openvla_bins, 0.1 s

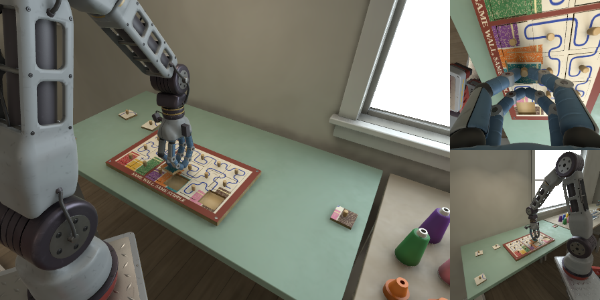R -139 37 839, -1 87 49, 63 -38 68, 6, tips 18 -12 146, 18 10 147, -18 6 145, -18 -5 146. Base. Camera 604, 1 -81 -59

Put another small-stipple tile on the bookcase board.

130 133 126 127 123 125 0 128 128 128 128 128 128 128 128 128 128 128 128 128 128 128
